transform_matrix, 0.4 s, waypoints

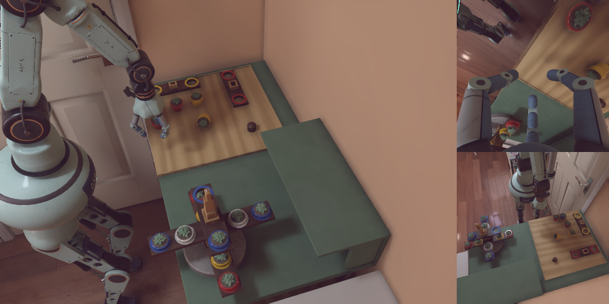R 302 73 137, 1 -1 -100, 96 28 0, 55, tips 0 -36 147, 30 18 146, -30 17 147. Base. Camera 473 -899 1130, 4 65 -76, 99 -11 -4
matrix: -0.278 0.961 0.007 0.302 0.961 0.278 -0.008 0.073 -0.010 0.004 -1.000 0.137; gripper: 0.055; thumb: 0.000 -0.036 0.147; index: 0.030 0.018 0.146; middle: -0.030 0.017 0.147
base: 0.000 0.000 0.000

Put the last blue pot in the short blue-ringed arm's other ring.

matrix: -0.323 0.946 0.003 0.288 0.946 0.323 0.004 0.217 0.003 0.004 -1.000 0.107; index: 0.031 0.017 0.146; middle: -0.031 0.018 0.147
